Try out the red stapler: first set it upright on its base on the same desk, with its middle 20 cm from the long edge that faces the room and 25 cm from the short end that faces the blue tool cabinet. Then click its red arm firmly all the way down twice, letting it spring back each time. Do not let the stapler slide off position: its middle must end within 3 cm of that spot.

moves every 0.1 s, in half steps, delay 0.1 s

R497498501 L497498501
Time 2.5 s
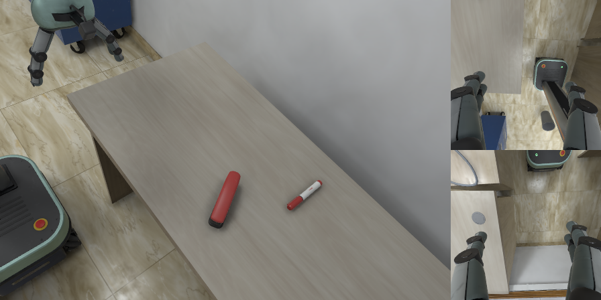C555 R372617227500600500576500565126t500425646i512574647m488574647e323584285 L449607364500600500424500435126t500575645i512426647m488426647e441550443

R497502501 L497502501
R497514501e501514498 L497512501e500516500
R497530501e501532498 L497526503e502528501
R497542501e501540498 L497540501e498546499
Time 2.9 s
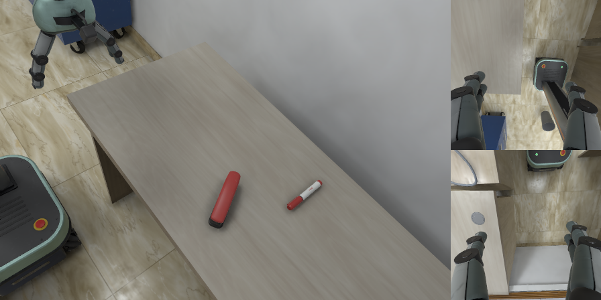C555 R372620227500600500576500565126t500425646i512574647m488574647e323586285 L449609364500600500424500435126t500575645i512426647m488426647e440552443

R498548499e500542500 L497548501e488564498
R497548501e500542500 L497548501e488562498
R497540501e500540500 L497540501e496548499
R497536501e501540498 L497536503e501542498
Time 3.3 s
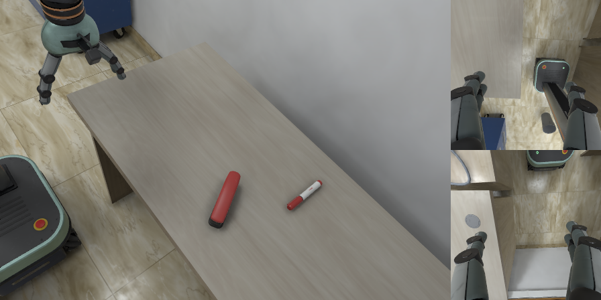C555 R372631227499600500576500565126t500425646i512574647m488574647e323595285 L449620364500600500424500435126t500575645i512426647m488426647e439563443

R498538499e501540498 L497538501e498544499
R498538499e501540498 L497538501e501544498
R498538499e501540498 L497538501e501544498
R497542501e500542500 L497540501e498546499
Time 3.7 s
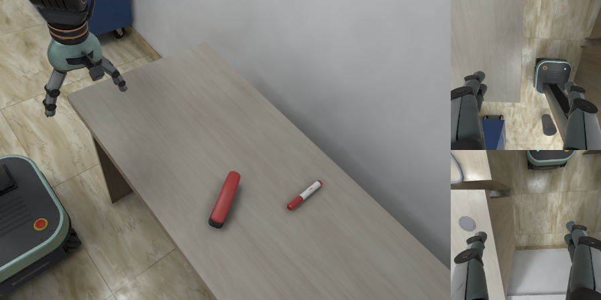C555 R372639227500600500576500565126t500425646i512574647m488574647e323604285 L449629364500600500424500435126t500575645i512426647m488426647e439572443

R496540500e500540500 L497538501e498544499
R497530501e501538496 L497528501e506530500
R497514501e504528495 L497514501e513512500
hold
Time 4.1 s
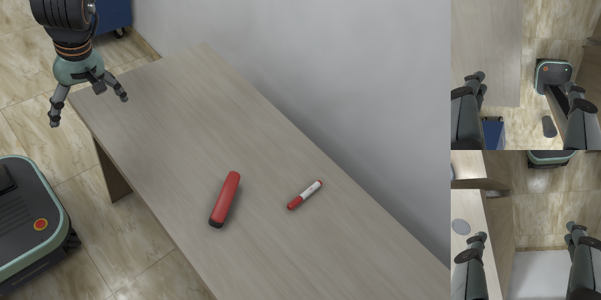C555 R372647227500600500576500565126t500425646i512574647m488574647e323613285 L449637364500600500424500435126t500575645i512426647m488426647e439580443

hold
hold
L497500503
hold
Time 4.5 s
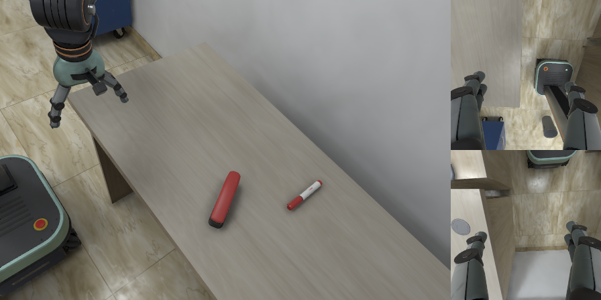C555 R372647227500600500576500565126t500425646i512574647m488574647e323614285 L449637364500600500424500435126t500575645i512426647m488426647e441580443

L504500500501504498500t500492500i500509500m500509500
R498500499 L517504494501510496500t500488500i500512500m500512500
L538510489500518494500t500489500i500511500m500511500
L562518482501526492500t500491500i500511500m500511500
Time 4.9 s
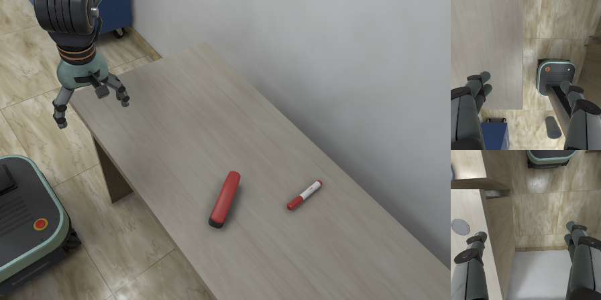C555 R372647227500600500576500565126t500425646i512574647m488574647e323614285 L452638363501600500420501439112t500566646i512436647m488436647e439585442

L579524478502530490500t500493500i500511500m500511500
L584526474502532490500t500494500i500511500m500511500
L589526473502532490500t500494500i500511500m500511500
L589526473502530488500t500494500i500504500m500504500
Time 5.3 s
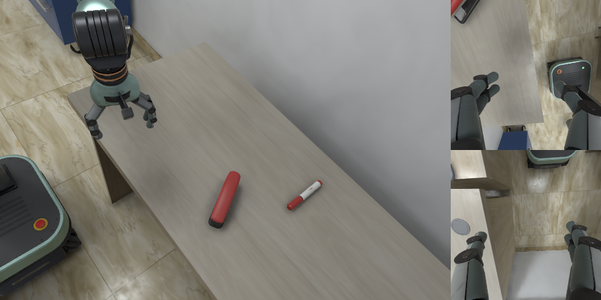C555 R372647227500600500576500565126t500425646i512574647m488574647e323614284 L470643358507600500409507459091t500557646i512449647m488449647e434600431

L589524473502530488500t500493500i500504500m500504500
L589524473500532487500t500494500i500499500m500499500
L589526473500532487500t500497500i500506500m500506500
L588526475502530488500t500500499i500502500m500502500
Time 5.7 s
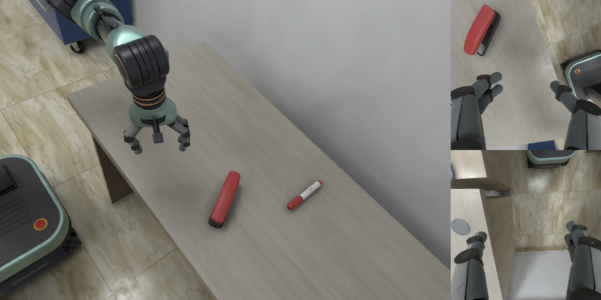C555 R372647227500600500576500565126t500425646i512574647m488574647e323614284 L490649352514599499403514481079t500549646i512453647m488453647e434607416

L589524473502532488500t500499500i500500499m500500499
L591524472500532487500t500489499i500507499m500507499
L591524474500530487500t500497500i500500499m500500499
L591524474500530487500t500495500i500504500m500504500
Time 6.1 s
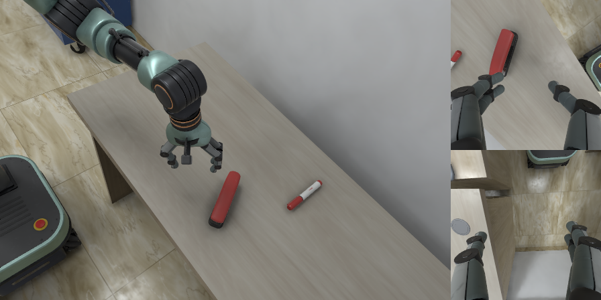C555 R372647227500600500576500565126t500425646i512574647m488574647e323614285 L508655346520598496402520502073t500546646i512456646m488456646e438608402

L581522477500530487500t500503500i500497501m500497501
L572518480500530487500
L552512485500526489500i500497500m500497500
L531504492501516492500
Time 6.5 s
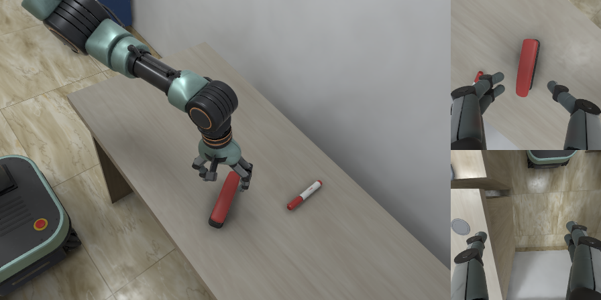C555 R372647227500600500576500565126t500425646i512574647m488574647e323614285 L527661340526596491408527527072t500545645i512456647m488456647e444602388

L515500499500508494500
hold
hold
hold
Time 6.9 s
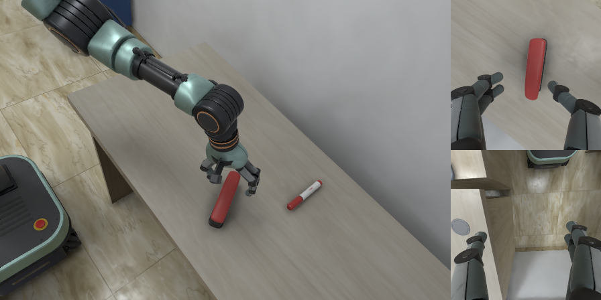C555 R372647227500600500576500565126t500425646i512574647m488574647e323615285 L531662339528595490410530532073t500546645i512455646m488455646e445600386

L497496501500500500500
L497498501t500496500i500504500m500504500
L496510499t500495500i500505500m500505500
L494524498500498500500t500495500i500505500m500505500
L492542497t500495500i500505500m500505500
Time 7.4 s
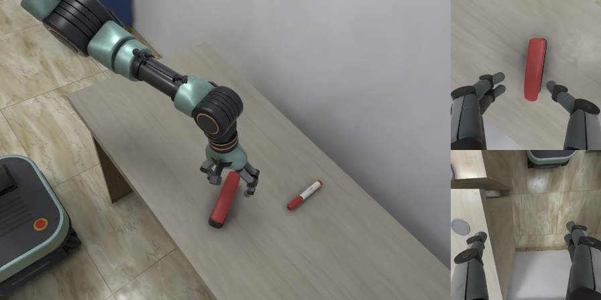C555 R372647227500600500576500565126t500425646i512574647m488574647e323614285 L530664339528596490410530532066t500542645i512459646m488459646e445600385

L494556498t500495500i500505500m500505500
L496550499t500499500i500501500m500501500
L498530499t500495500i500504500m500504500
L496516500t500498500i500503500m500503500
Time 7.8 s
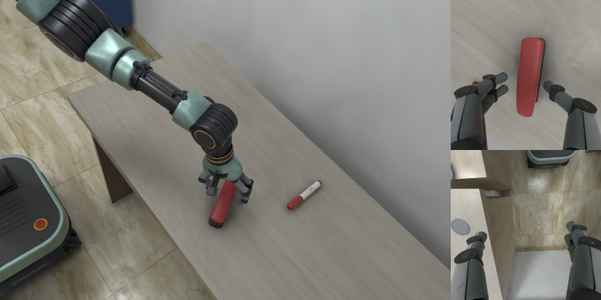C555 R372647227500600500576500565126t500425646i512574647m488574647e323614285 L530675339528596490410529532058t500538645i512463646m488463646e445600381

L496506500t500494499i500505500m500505500
L497500501t500501500i500501500m500501500
Lt500501500
hold
Lt500496500i500504500m500504500
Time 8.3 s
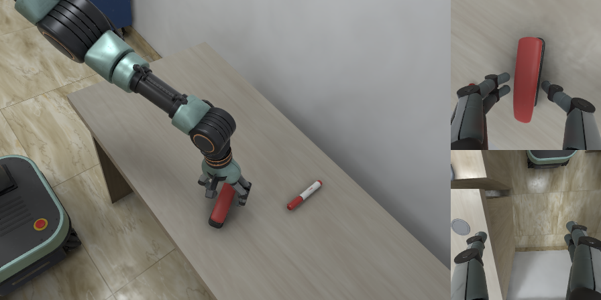C555 R372647227500600500576500565126t500425646i512574647m488574647e323614285 L530677338528596490410529532053t500535645i512466646m488466646e445599379

Lt500495500i500505500m500505500
Li500505500m500505500
Lt500495500i500505500m500505500
Lt500495500i500505500m500505500
Lt500495500i500505500m500505500
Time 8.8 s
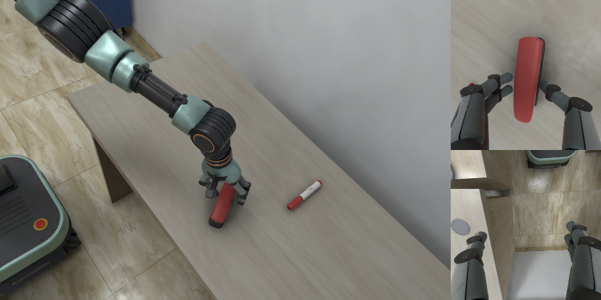C555 R372647227500600500576500565126t500425646i512574647m488574647e323614285 L530677339528596490410530532044t500531645i512470647m488470647e445599379

Lt500495500i500505500m500505500
Lt500495500i500505500m500505500
Lt500495500i500505500m500501500
Lt500498500i500499500m500499500
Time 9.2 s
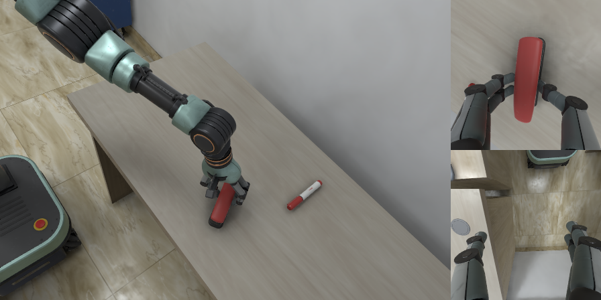C555 R372647227500600500576500565126t500425646i512574647m488574647e323614285 L530677338528596490410530532031t500524645i512476647m488476647e445599379

Lt500495498i500505498m500506498
Lt500489496i500510497m500512497
Lt500484493i500515495m500515495
L496488500t500485494i500514496
L496480500t500485495i500514496
